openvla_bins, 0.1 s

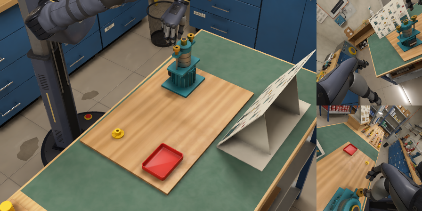R 67 -252 1644, 3 71 70, -61 57 -55, 29, tips 15 25 125, 23 69 126, 6 69 125, -10 40 66, -21 39 60. L 42 -598 1938, 3 71 70, -89 -30 34, 96, tips 15 12 123, 21 -106 124, 4 -106 125, -13 -107 122, -28 -104 102. Base. Camera 1261, -3 -71 -70

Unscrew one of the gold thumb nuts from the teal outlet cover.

129 127 132 128 137 137 77 128 128 128 128 128 128 128 128 128 128 128 128 128 128 128 128 128 128 128 128 128 255 128 128 128 128 128 128 128 128 128 128 128 128 128 128 128 128 128 128
